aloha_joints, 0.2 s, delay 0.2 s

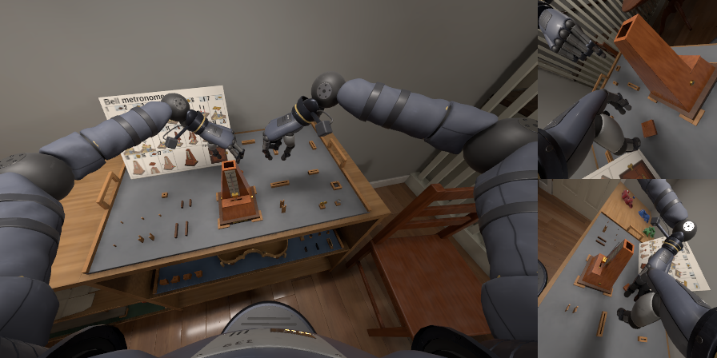R joints 91 32 -88 91 109 -59 -36, 536 -23 1027, 5 0 -100, 2 100 1, 13, tips 15 27 124, 15 66 125, 6 43 74, -10 40 66, -22 39 60. L joints 79 38 -83 72 116 -66 -80, 610 145 952, 20 -7 -98, 20 98 -3, 55, tips 15 -12 124, 24 -82 126, 6 -82 126, -10 -40 66, -22 -39 60. Torso joints 702. Base. Head 0 50. Camera 128 1 1409, 64 0 -77, 0 -100 0
[1.386, 0.665, -1.442, 1.263, 2.027, -1.146, -1.392, 0.58, 0.015, -0.012, 0.124, 0.024, -0.082, 0.126, 0.006, -0.082, 0.126, -0.010, -0.040, 0.066, -0.022, -0.039, 0.060, 1.591, 0.559, -1.542, 1.582, 1.910, -1.033, -0.626, 0.13, 0.015, 0.027, 0.124, 0.015, 0.066, 0.125, 0.006, 0.043, 0.074, -0.010, 0.040, 0.066, -0.022, 0.039, 0.060, 0.702, 0.000, 0.000, 0.000, 0.002, 0.873]

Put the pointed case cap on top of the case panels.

[1.281, 0.500, -1.407, 0.970, 2.047, -1.249, -1.784, 0.58, 0.015, -0.012, 0.124, 0.024, -0.082, 0.126, 0.006, -0.082, 0.126, -0.010, -0.041, 0.065, -0.021, -0.039, 0.059, 1.581, 0.520, -1.528, 1.466, 1.962, -1.088, -0.672, 0.14, 0.015, 0.027, 0.124, 0.015, 0.066, 0.125, 0.006, 0.043, 0.073, -0.010, 0.040, 0.065, -0.022, 0.039, 0.060, 0.703, 0.000, 0.000, 0.000, 0.004, 0.872]
